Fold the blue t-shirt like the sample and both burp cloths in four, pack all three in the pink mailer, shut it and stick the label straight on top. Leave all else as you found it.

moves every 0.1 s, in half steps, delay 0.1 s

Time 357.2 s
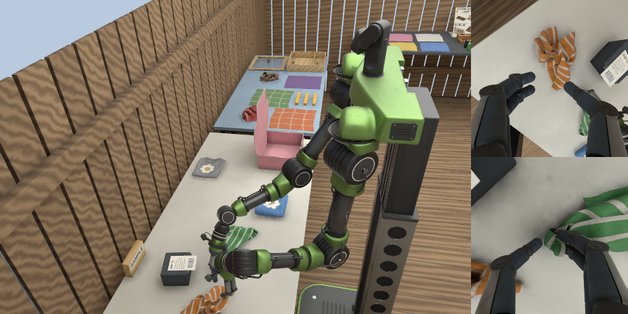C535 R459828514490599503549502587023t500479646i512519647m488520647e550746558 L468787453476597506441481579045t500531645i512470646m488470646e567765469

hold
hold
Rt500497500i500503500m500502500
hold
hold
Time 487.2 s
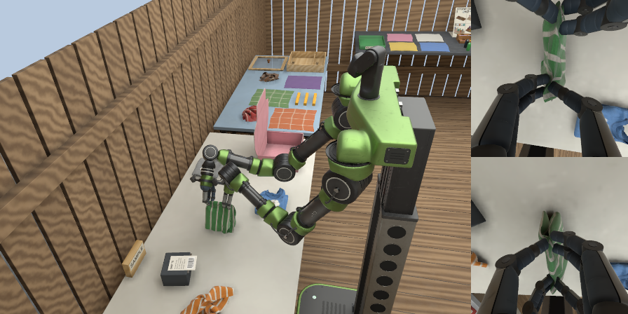C535 R450799578497599489528512595001t500492642i512509644m488510645e541761589 L473798572480598493524512596000t500506641i512492644m488490645e540772504

R512536538488500504500 L513536536488498504500
R512536538486500503500 L513536536488498504500
R512538538486500503500 L513536536486498503500
R512538538486500503500 L513538536486500503500
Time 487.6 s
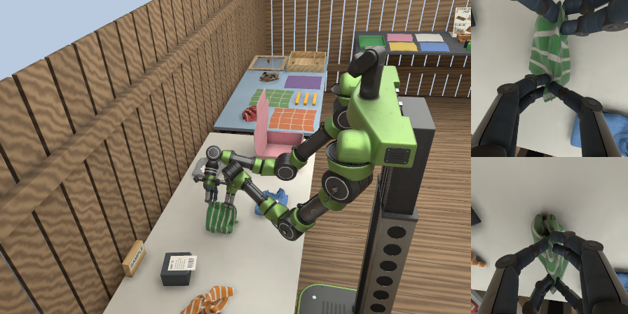C535 R451804584496598482528518594001t500492642i512509644m488510645e543762592 L474804577478597487523518596000t500506641i512492644m488490645e541771508

R510538537488500504500 L512538538488500504500
R511538535488500504500 L513538536488500504500
R511538535486500503500 L513538536488498504500
R513536536486500503500 L513538536486498503500
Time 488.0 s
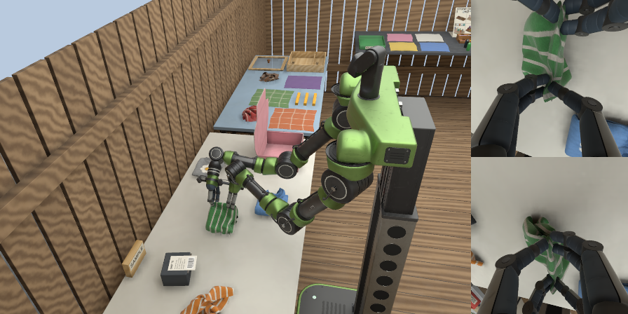C535 R453811590494597475527526593001t500492642i512509644m488510645e545763596 L475811583477595479522526594000t500506641i512492644m488490645e540768513

R511536535485500505500 L513538536486500503500
R512536538487500506500 L512536538488500504500
R512536538486500503500m500485494 L512534538488500504500
R512534538486500503500 L512534538488498504500
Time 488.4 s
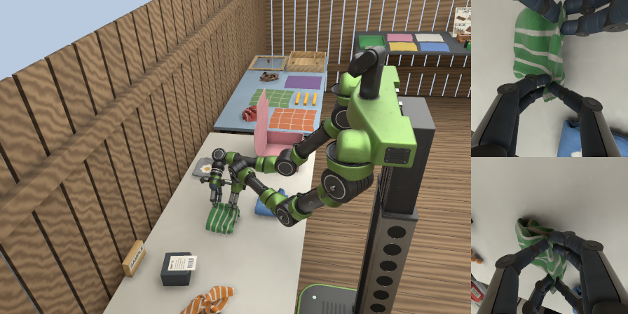C535 R455818597491594466526535590000t500492642i512509644m488510645e545762601 L477818590475592471521535591000t500506641i512492644m488490645e540763521

R512532538486500503500 L514532539488498504500
R512530538488500504500i500486494 L514530539488498504500
R513528541491500504500 L515528542491500504500
R515524542492500502500e483474536 L513526543491500504500
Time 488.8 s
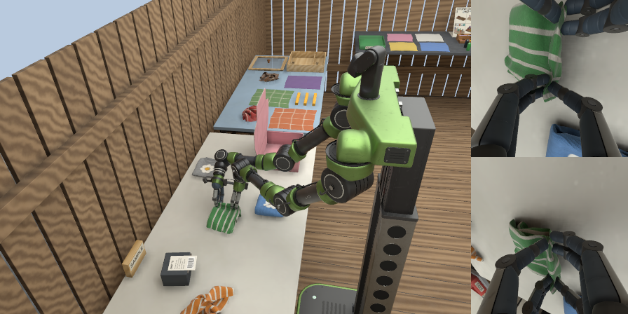C535 R456824603490591459526542587000t500492642i512509644m488509645e543759607 L479823597473589464519542589000t500506641i512492644m488490645e538755530

R513524543492500502500 L513524543492500502500t500485492
R512518538 L512520538493500503500
R510514530495500501500 L511512528496500502500
L510506515497500501500
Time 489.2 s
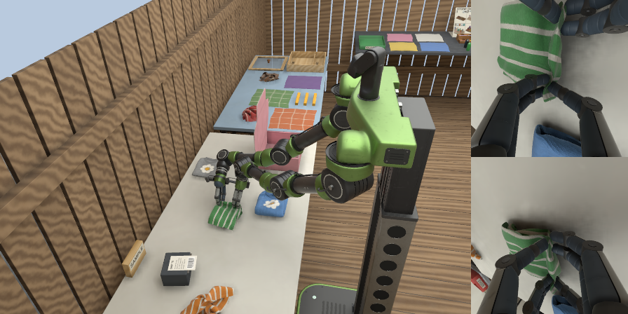C535 R458828610489589455525546585000t500492642i512509644m488509645e540754613 L480827604472587459518546587000t500506641i512492644m488490645e535743540

R506500506
hold
hold
hold
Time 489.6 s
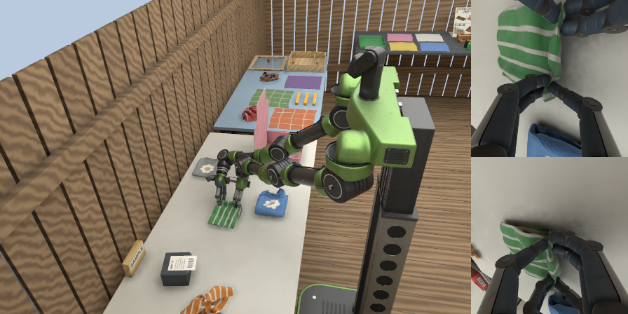C535 R458828612489588454525547585000t500492642i512509644m488509645e539752614 L481828605472587459518547586000t500506641i512492645m488490645e533735545

hold
Rt500514493i500489496m500489495 Lt500489495i500510496m500511496
R504494498t500512495i500491497m500490496 L503494495t500492497i500508497m500509497
Rt500508497i500494498m500494497 L505494496t500496499i500505498m500506498
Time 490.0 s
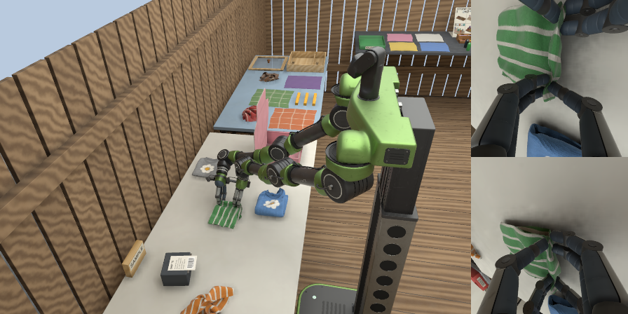C535 R458828612489588454525547585001t500492642i512509644m488509645e539752614 L481828606472587459518547587000t500506642i512492645m488490645e533735545

R504494498t500498501i500502501m500502500 L505492496t500505502i500497500m500499500
R504494498t500491503i500507502m500507502 Lt500511503i500492501m500494501
R504494498t500489503i500509502m500508502 L505492496t500512503i500491502m500493501
R504492498t500489502i500509501m500508501 Lt500511502i500491501m500492501
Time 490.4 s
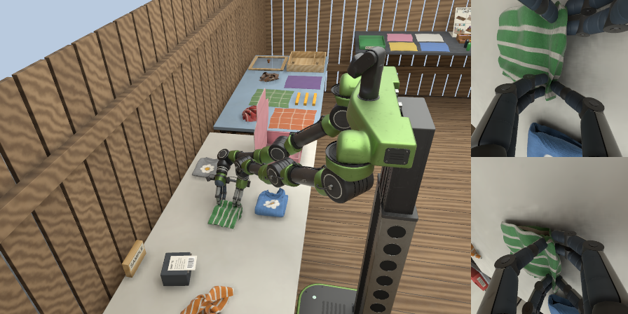C535 R458827612489588455525547585013t500485645i512515646m488515646e540752614 L481827606472587459518547587012t500515645i512486646m488486646e534735545

R505494499t500495500i500505500 L503494495t500506501i500494501
R505494499t500496500i500504500m500505500 L503494495t500505500i500495500m500495500
R504494500t500496500i500504500m500504500 L503492495t500504500i500496500m500496500
Rt500496500i500504500m500504500 L504492498t500504500i500496500m500496500
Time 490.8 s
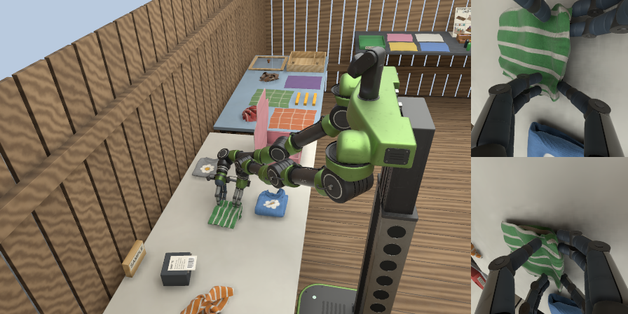C535 R458827612489588454525547585026t500478645i512521646m488521646e540753614 L481827606472587459518547587026t500522645i512479646m488479646e534736544

R503494499t500496500i500504500m500504500 Lt500504500i500496500m500496500
R504494498t500496500i500504500m500504500 L504492498t500504500i500496500m500496500
R504492498
L505492496t500501500
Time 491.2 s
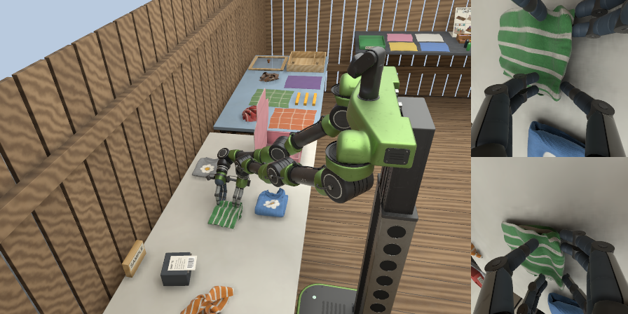C535 R458826613489588454525547585035t500473646i512525646m488525646e540753614 L481826606472587459518547586035t500527645i512475646m488475646e534734545

R504492498 L505490496502500501500
R505482503504500500500 L504482500505500499500
R506468509510502499500 L505470503510500499500
R507452511516502496500 L505452503516500496500
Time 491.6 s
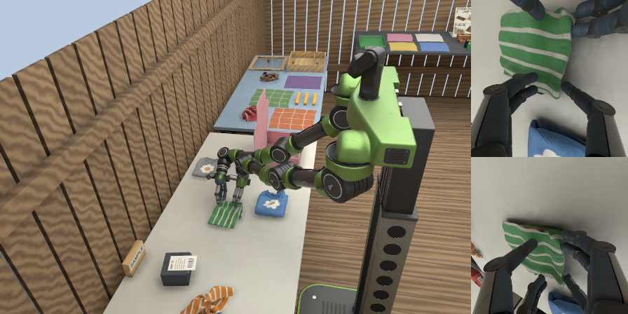C535 R459824613489589456525545586036t500473646i512526647m488526646e542755613 L481824607473588461518545588036t500527645i512474646m488474646e535741542

R507440511520504494500 L505440499521498496500
R508434510520508494500 L504434486525494497500
R508434507519514495500 L502434473526488499500
R510438503516518496500 L502438454525484501500
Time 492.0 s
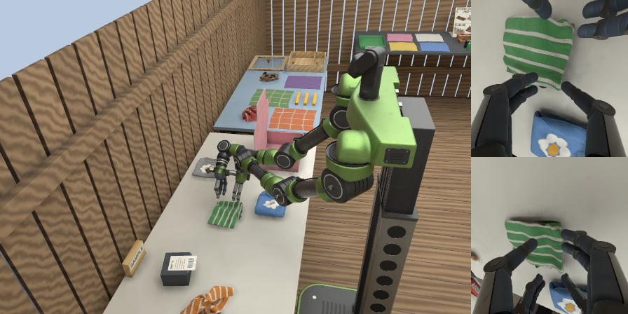C535 R460815616490594467530534589036t500473646i512526647m488526646e547762609 L482815607475593472516532593036t500527645i512474646m488474646e539755532

R509440501516520496500 L501440440525482501500
R510444499516520496500 L501444426525482501500
R511450497516520496500 L499448420525482501500
R512456496516518496500 L499456417525480501500
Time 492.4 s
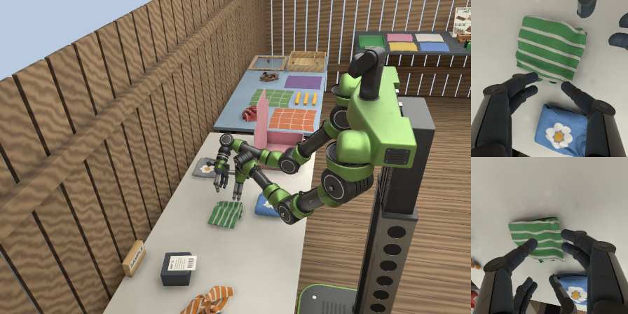C535 R461806617489597477541525588036t500473646i512526647m488526646e551766606 L482805596476596484507518598036t500527645i512474646m488474646e543767519

R511462493515520498500 L499464417524480503500
R511470493513522498500 L498470422521478501500
R514474492510524499500 L499474425516476500500
R514476492509526501500 L498476426514476499500
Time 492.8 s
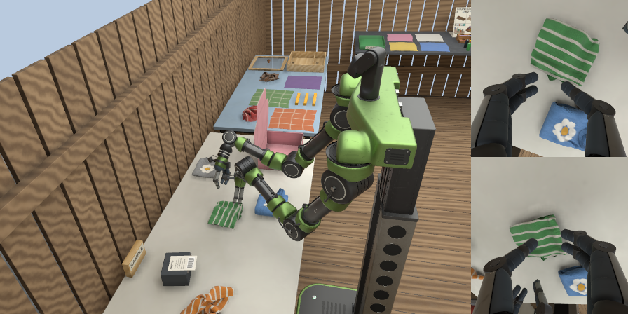C535 R462801616488598486550518584036t500473646i512526646m488526646e554768603 L482801585477597493496506600036t500527645i512474646m488474646e547773509

R516478489508528502500 L498480426513474498500
R517480487508528502500 L497482423514474497500
R519482484508528502500 L497482421514474497500
R522484483508528502500 L498484419513474498500
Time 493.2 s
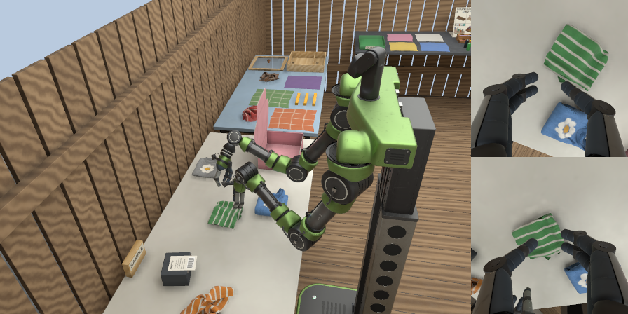C535 R465797615485599493564515575036t500473646i512526646m488526646e560773599 L481797571479598498480497598036t500527645i512474646m488474646e551779498

R523486481508528502500 L496486418514474499500
R524488480509528501500 L497490416514474499500
R522490479509526501500 L496492418513476498500
R521494480508522502500 L497494428511480497500
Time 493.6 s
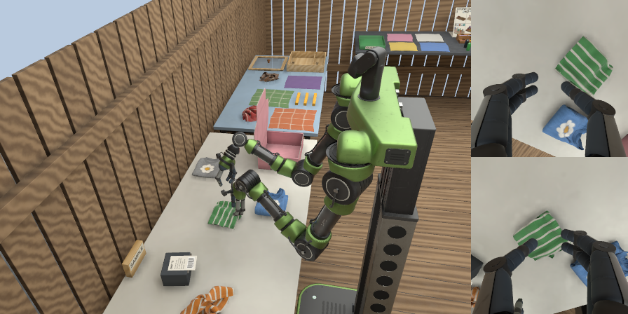C535 R469795612484599500576512564036t500473646i512526646m488526646e565776594 L481795558479598503466490593036t500527645i512474646m488474646e557782489

R518496483506518501500 L498496442508484498500
L498498464
R506498494 L501498482502494501500
L501498494
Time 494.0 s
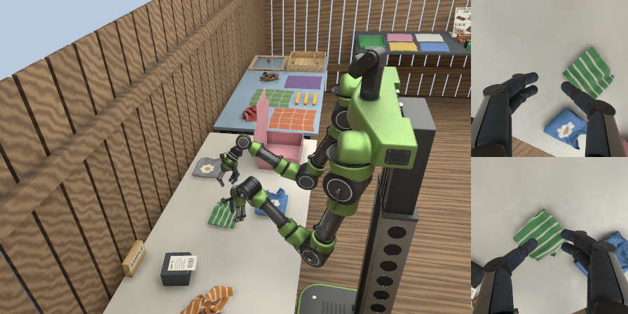C535 R471795610483599504580511559036t500473646i512526646m488526646e568778592 L480795551480598506459486590036t500527645i512474646m488474646e559783485

hold
hold
R501506498500494500500
R501514498501486498500t500499500i500502500m500502500
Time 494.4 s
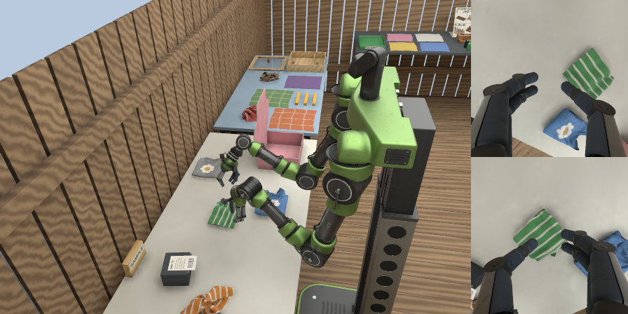C535 R471795610483599504580511559036t500473646i512526646m488526646e568778592 L480795551479598505458486590036t500527645i512474646m488474646e560783485

R499528497502474497500
R499538497503464495500t500498500i500502500m500502500
R499544497504458493500
R498548499504456493500t500498500i500502500m500502500
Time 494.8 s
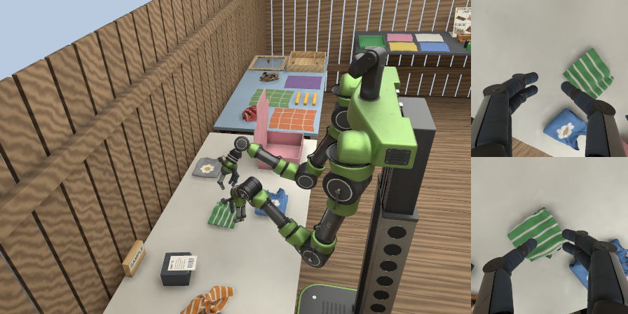C535 R471801610485599503569508572040t500471646i512528647m488528647e567777593 L480795551479598505458486590036t500527645i512474646m488474646e560783485

R498550499504456493500t500498500
R499550497503456495500t500498500i500503500m500502500
R499550497503456495500t500498500i500502500m500502500
R501552498504456493500t500498500i500502500m500503500
